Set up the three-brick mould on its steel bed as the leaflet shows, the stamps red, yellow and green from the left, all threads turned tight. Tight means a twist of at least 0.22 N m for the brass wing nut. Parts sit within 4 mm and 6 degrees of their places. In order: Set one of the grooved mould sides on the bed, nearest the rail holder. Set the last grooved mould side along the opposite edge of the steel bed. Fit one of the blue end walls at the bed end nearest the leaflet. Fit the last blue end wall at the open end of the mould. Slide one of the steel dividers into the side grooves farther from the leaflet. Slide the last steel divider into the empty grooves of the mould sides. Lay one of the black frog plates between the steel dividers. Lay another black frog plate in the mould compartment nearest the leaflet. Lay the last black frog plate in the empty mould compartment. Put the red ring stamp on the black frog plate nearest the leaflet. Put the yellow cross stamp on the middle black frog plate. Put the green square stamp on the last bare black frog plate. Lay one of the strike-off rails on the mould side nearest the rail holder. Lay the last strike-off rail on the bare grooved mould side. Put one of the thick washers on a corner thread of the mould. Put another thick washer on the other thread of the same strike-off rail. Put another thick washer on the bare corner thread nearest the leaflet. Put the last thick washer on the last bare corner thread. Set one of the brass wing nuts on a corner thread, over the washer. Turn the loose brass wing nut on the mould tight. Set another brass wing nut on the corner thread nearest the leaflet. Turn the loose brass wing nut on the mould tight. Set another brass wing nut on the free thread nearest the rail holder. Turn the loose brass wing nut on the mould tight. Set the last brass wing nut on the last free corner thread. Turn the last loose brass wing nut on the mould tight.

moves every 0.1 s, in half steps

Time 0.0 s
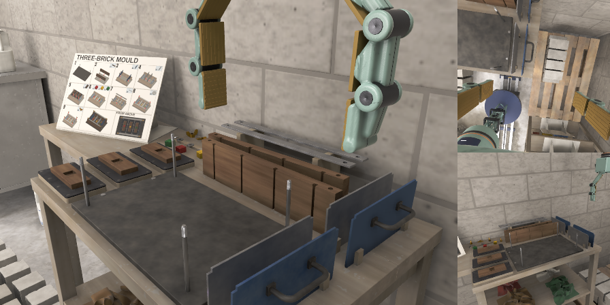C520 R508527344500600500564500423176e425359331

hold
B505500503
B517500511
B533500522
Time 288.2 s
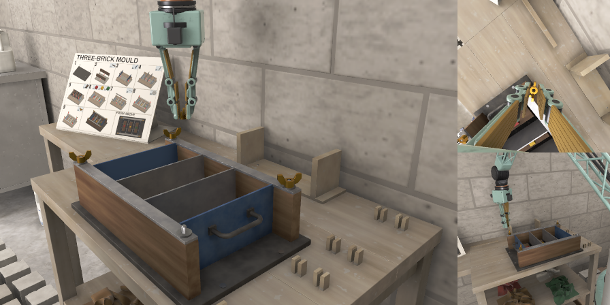C520 R470563504500600502600500493018e421405425

R509502384496512501500
R511504383496512501500
R509502384496510501500
R509502384496510501500
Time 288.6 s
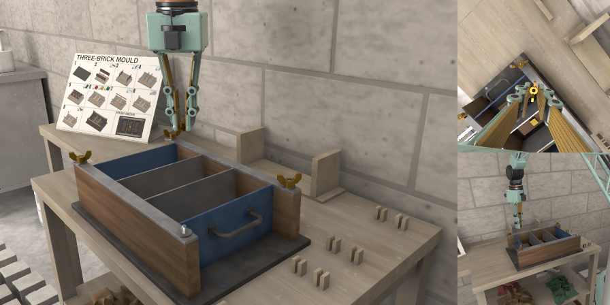C520 R473564477499600502599501484018e422396411

R508504383494512500500
R509504384494512500500
R509504384494510500500
R509502384496510501500
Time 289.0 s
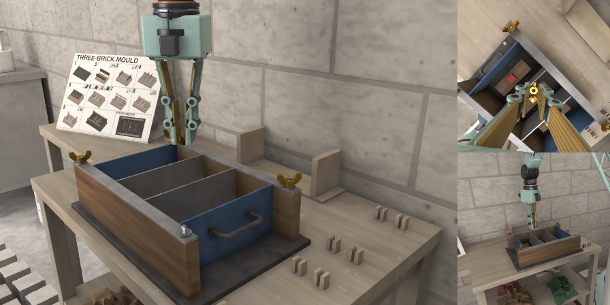C520 R475564453499600501597501476018e423390399

R509504384497512500500
R509502384497512500500
R509504384494512500500
R509502384494510500500
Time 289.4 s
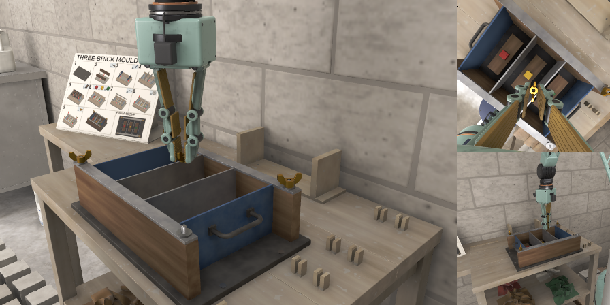C520 R477565430499600502595501468018e424385386

R509504384494510500500
R509502384494510500500
R509504384496510501500
R509506384494508500500
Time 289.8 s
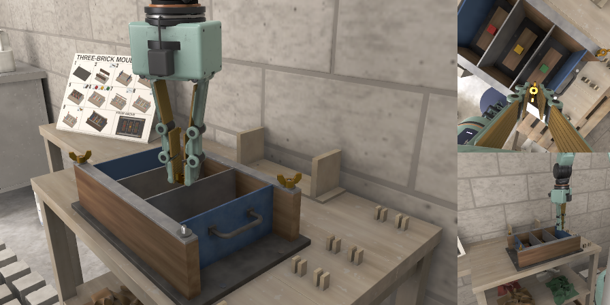C520 R479565407499600502592502462018e426381374

R511506386496508499500
R509508393496510499500
R509512404494510500500
R506516432494510500500
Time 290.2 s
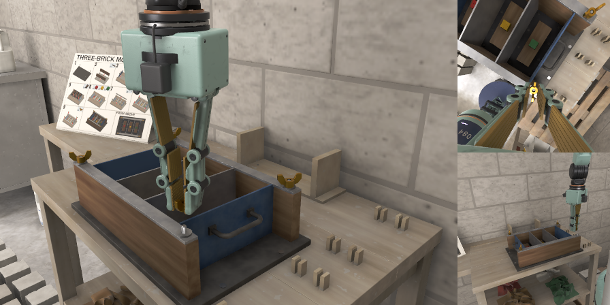C520 R480567388499600502590502457018e428380362

R503516460494508500500
R502510484
hold
hold
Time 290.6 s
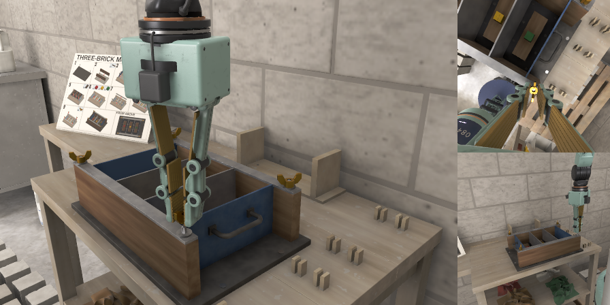C520 R481569383499600500589501454018e430380361

hold
hold
R499504499
R499508499
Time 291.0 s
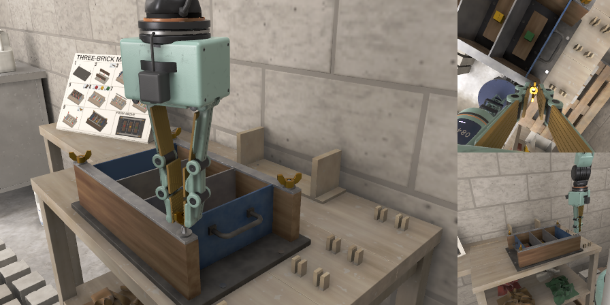C520 R480569382499600500589501454018e430380361

R499510499
R499508499
R500508500
R500510500
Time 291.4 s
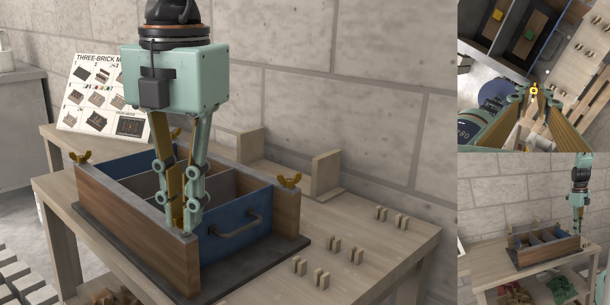C520 R480571382499600500589501454018e432381362

R500510500
R500510500
hold
R500500500
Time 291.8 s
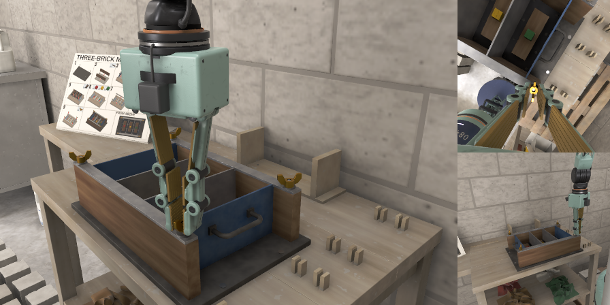C520 R480572382499600500589501454018e433382362

hold
hold
hold
hold
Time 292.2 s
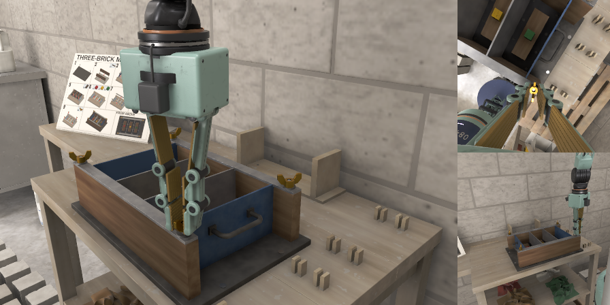C520 R480572382499600500589501454018e433382362

hold
R501500499500502500530
hold
hold
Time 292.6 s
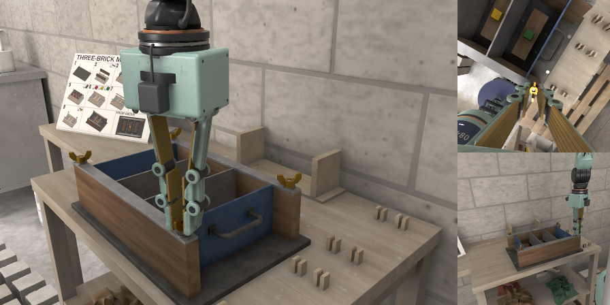C520 R480572382499600500588501453022e433382362

hold
hold
hold
R507498510500496500500
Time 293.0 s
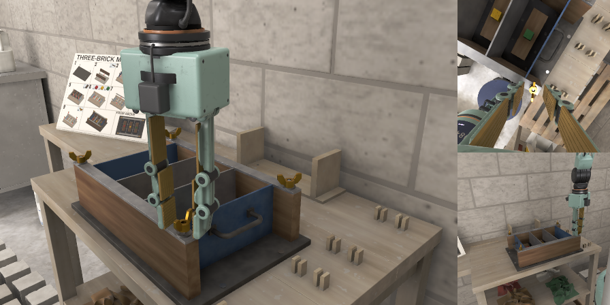C520 R480572382499600500588501453048e433382362

R524496530500490500500
R542498537500486500500
R555500525500484497500
R555500499501484499500
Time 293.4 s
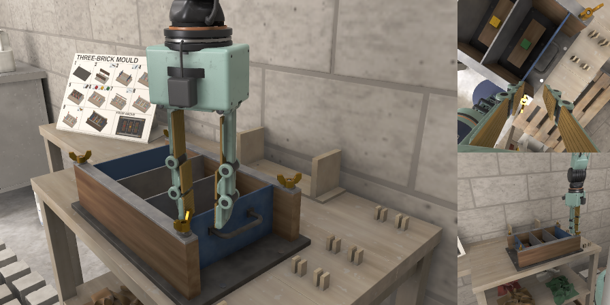C520 R489572388499600499593500462048e436384365

R551498481501484499500
R537500466501484499500
R509502455500484497500
R488500448500484497500
